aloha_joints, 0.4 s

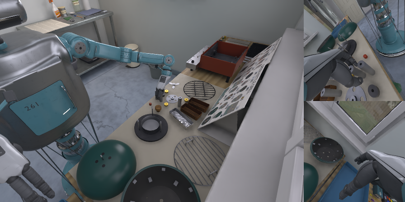R joints 106 41 -77 119 -111 95 -105, 480 -140 1141, 0 0 -100, 100 0 0, 96, tips 15 -12 123, 21 106 124, 4 106 125. L joints 5 58 13 69 93 -94 -99, 338 531 838, -1 0 -100, -26 97 0, 38, tips 15 -20 124, 24 -73 126, 6 -73 126. Torso joints 318. Base. Camera 783 -66 1492, -48 55 -68, 78 62 -5
[0.079, 1.014, 0.227, 1.207, 1.627, -1.639, -1.726, 0.39, 0.015, -0.020, 0.124, 0.024, -0.073, 0.126, 0.006, -0.073, 0.126, 1.855, 0.710, -1.340, 2.071, -1.930, 1.660, -1.838, 1.00, 0.015, -0.012, 0.123, 0.021, 0.106, 0.124, 0.004, 0.106, 0.125, 0.318, 0.000, 0.000, 0.000]

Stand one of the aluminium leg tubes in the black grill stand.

[0.083, 1.009, 0.221, 1.199, 1.621, -1.634, -1.734, 0.36, 0.015, -0.022, 0.125, 0.024, -0.069, 0.126, 0.006, -0.070, 0.125, 1.855, 0.710, -1.340, 2.071, -1.930, 1.660, -1.839, 1.00, 0.015, -0.012, 0.123, 0.021, 0.106, 0.124, 0.004, 0.106, 0.125, 0.318, 0.000, 0.000, 0.000]
